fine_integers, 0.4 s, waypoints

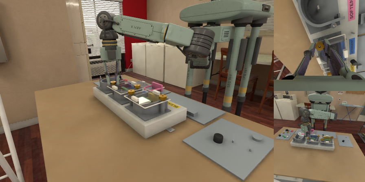R 752 -105 119, 1 0 -100, -93 37 -1, 24. Base. Camera 1073 501 309, -56 -75 -34, -79 61 -3
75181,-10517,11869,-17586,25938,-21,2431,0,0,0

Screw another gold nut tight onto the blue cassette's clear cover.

75178,-10537,11870,-16702,26509,-25,26,-10,3,1
